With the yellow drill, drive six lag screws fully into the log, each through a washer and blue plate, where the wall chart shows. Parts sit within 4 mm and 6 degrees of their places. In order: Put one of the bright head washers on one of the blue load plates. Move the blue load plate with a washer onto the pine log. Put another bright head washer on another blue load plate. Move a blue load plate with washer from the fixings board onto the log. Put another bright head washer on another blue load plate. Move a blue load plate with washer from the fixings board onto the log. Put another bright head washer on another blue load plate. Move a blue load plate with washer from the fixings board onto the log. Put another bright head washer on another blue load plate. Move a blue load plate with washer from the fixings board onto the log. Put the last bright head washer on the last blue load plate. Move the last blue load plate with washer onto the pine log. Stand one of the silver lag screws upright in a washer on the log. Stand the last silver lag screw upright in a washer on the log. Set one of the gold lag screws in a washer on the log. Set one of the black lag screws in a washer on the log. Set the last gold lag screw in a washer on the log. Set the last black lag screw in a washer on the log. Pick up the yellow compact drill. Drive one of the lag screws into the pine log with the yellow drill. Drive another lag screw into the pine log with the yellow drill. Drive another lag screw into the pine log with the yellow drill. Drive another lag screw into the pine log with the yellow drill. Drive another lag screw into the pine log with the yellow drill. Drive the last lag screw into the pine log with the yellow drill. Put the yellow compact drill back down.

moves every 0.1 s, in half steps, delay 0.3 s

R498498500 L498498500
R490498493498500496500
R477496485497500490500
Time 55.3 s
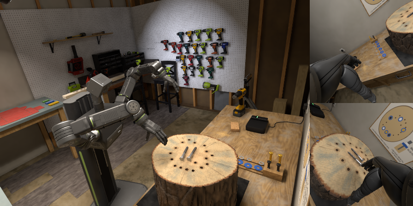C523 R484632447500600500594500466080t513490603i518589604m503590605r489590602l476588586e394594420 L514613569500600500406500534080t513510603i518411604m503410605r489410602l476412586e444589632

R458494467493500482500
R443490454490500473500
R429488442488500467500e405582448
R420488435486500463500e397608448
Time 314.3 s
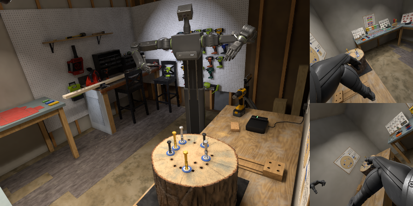C523 R489580635591502458458505409080t514474595i520609593m504611599r487607595l471596580e446548740 L613567567466590526565503576079t512509604i516414605m503420606r489429604l478439592e677546637

L513522519500502500500t500497501i501501500m500503500
L526544534498510500500
L539562550496520500500i500501500r500501500
L552574565494530500500t500499500
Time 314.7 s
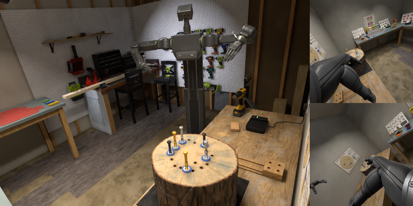C523 R489580635591502458458505409080t514474595i520610592m504611599r487607595l471596580e446548740 L613567568466590526565503576080t512509604i518413605m503412605r489412602l477414587e678547638

L560578574492538500500
L561576576492544500500
L559572576492546498500
L557568576492548498500
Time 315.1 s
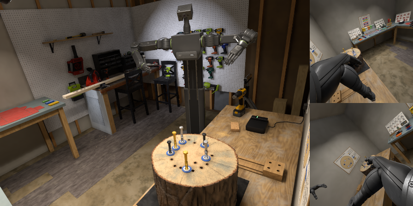C523 R489580635591502458458505409080t514474595i520610592m504611599r487607595l471596580e446548740 L619578576469591527573505568080t512507604i518415605m503414605r489414602l476414587e684548646

L557566576492548498500
L557566576492548500500
L557566576492548500500
L559566576492548500500
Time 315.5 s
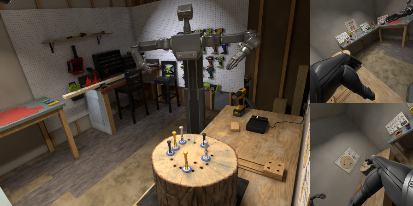C523 R489580635591502458458505409080t514474595i520610592m504611599r487607595l471596580e446548740 L629590589478593530588507546080t512507604i518415605m503414605r489414602l476415587e688547654

L559564576494548498500
L557564576492548498500
L557564576492548498500e509500521
L557566576492548498500e509504521
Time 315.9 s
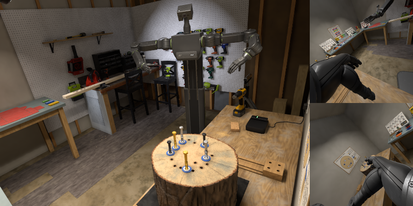C523 R489580635591502458458505409080t514474595i520610592m504611599r487607595l471596580e446548740 L639601601486594530598508521080t512507604i518415605m503414605r489414602l476415587e690546659

L557566576492548498500
L557566576492548498500
L557566576492548498500
L557564576492548498500
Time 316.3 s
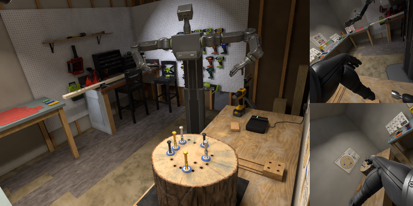C523 R489580635591502458458505409080t514474595i520610592m504611599r487607595l471596580e446548740 L649612613495596528600507493080t512507604i518415605m503414605r489414602l476415587e691546663

L557564576492548498500e501484510
L557564576492546500500
L557564576492546500500
L556562574492546498500
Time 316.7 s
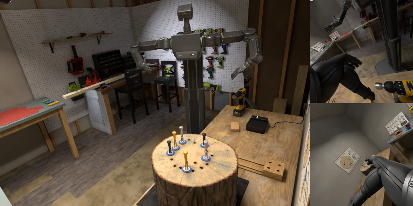C523 R489580635591502458458505409080t514474595i520610592m504611599r487607595l471596580e446548740 L658624626503597523594505466080t512507604i518415605m503414605r489414602l476415587e692545666

L554558569492544498500
L546550561494538498500
L535540548496530500500
L524526534496520500500
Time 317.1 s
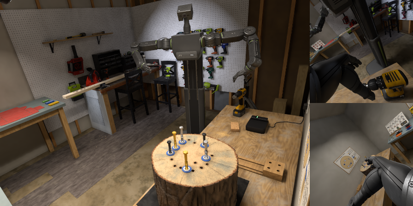C523 R489580635591502458458505409080t514474595i520610592m504611599r487607595l471596580e446548740 L668635638509598517582502442080t512507604i518415605m503414605r489414602l476415587e692543667

hold
hold
hold
hold
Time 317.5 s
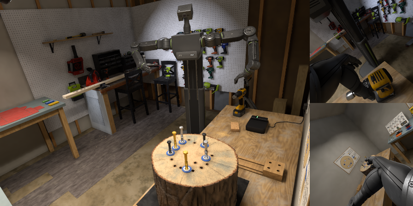C523 R489580635591502458458505409080t514474595i520610592m504611599r487607595l471596580e446548740 L673641644512598513572501430080t512507604i518415605m503414605r489414602l476415587e692543667

L502520508500502500500
L501542514500506500500
L501568516500508498500
L503580518500508498500
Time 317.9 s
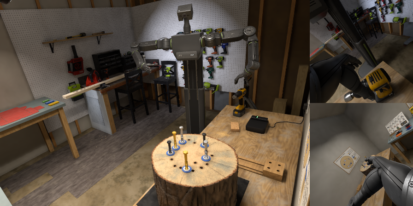C523 R489580635591502458458505409080t514474595i520610592m504611599r487607595l471596580e446548740 L674642646512599512570500429080t512507604i518415605m503414605r489414602l476415587e692543667

L503576514
L501564510
L500548506
L500536504
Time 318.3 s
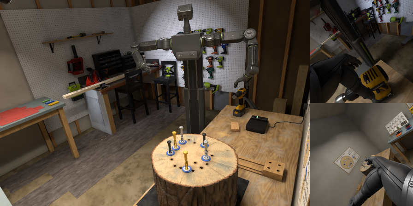C523 R489580635591502458458505409080t514474595i520610592m504611599r487607595l471596580e446548740 L674653648513598512568500426080t512507604i518415605m503414605r489414602l476415587e691547661

L500530504
L500526502
L500518502
hold
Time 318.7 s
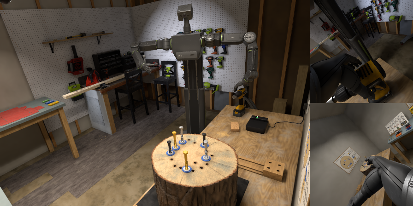C523 R489580635591502458458505409080t514474595i520610592m504611599r487607595l471596580e446548740 L674662648513598512567500426080t512507604i518415605m503414605r489414602l476415587e688553654

hold
hold
hold
Lt500494500i500506500m500505500r500505500l500502501
